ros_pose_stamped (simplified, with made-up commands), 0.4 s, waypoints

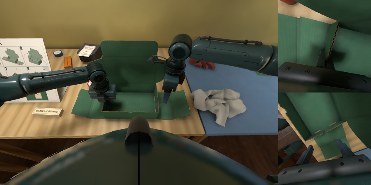R 421 -115 118, -4 4 -100, 97 -26 -5, 76. L 435 155 15, 1 0 -100, -2 -100 0, 3. Base. Head 0 52. Camera 102 -1 527, 62 0 -79, 0 -100 0
right_pose: {position: {x: 0.4211, y: -0.1154, z: 0.1184}, orientation: {x: -0.793, y: -0.609, z: 0.003, w: 0.026}}
right_gripper: {position: 0.0758}
left_pose: {position: {x: 0.4353, y: 0.1554, z: 0.0150}, orientation: {x: 1.000, y: -0.012, z: 0.005, w: 0.001}}
left_gripper: {position: 0.0027}
base: {forward: 0.0000, left: 0.0000, turn_left: 0.000}
head: {pan: -0.001, tilt: 0.908}

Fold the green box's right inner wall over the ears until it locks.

right_pose: {position: {x: 0.3949, y: -0.1864, z: 0.1294}, orientation: {x: -0.928, y: -0.366, z: 0.001, w: 0.073}}
right_gripper: {position: 0.0498}
left_pose: {position: {x: 0.4335, y: 0.1573, z: 0.0020}, orientation: {x: 1.000, y: -0.012, z: 0.000, w: 0.001}}
left_gripper: {position: 0.0004}
base: {forward: 0.0001, left: 0.0000, turn_left: 0.000}
head: {pan: 0.000, tilt: 0.906}
